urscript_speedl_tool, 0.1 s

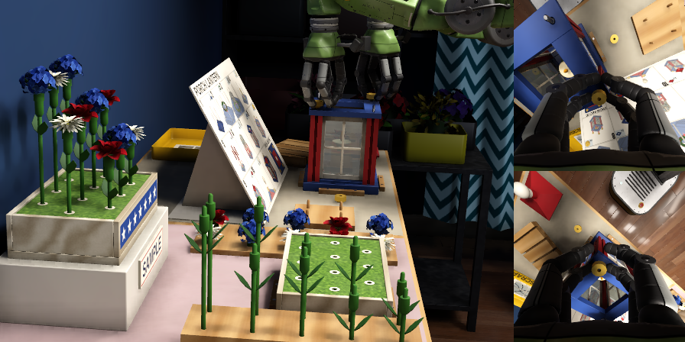R 291 336 1954, 5 100 4, 58 1 -82, 14, tips 18 -15 147, 18 15 147, -18 17 147, -18 -18 148. L 157 336 1824, 5 100 -4, -59 0 -81, 0, tips 18 9 143, 18 -6 142, -18 -17 146, -18 17 146. Base. Camera 537, 1 26 96, 100 -3 0

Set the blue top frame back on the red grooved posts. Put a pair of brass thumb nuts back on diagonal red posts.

speedl(in_tool([-0.008, 0.042, 0.002, -0.19, 0.05, 2.16]), a=5) # right
rq_move(227) # right
set_thumb([0.000, 0.000, 0.000]) # right
set_index([0.000, 0.000, 0.000]) # right
set_middle([0.000, -0.010, 0.000]) # right
set_ring([0.000, 0.000, 0.000]) # right
speedl(in_tool([-0.002, 0.028, 0.001, -0.11, 0.01, 2.15]), a=5) # left
rq_move(255) # left
set_thumb([0.000, 0.000, 0.000]) # left
set_index([0.000, 0.000, 0.000]) # left
set_middle([0.000, 0.000, 0.000]) # left
set_ring([0.000, 0.000, 0.000]) # left
set_base([0.000, 0.000, 0.00])
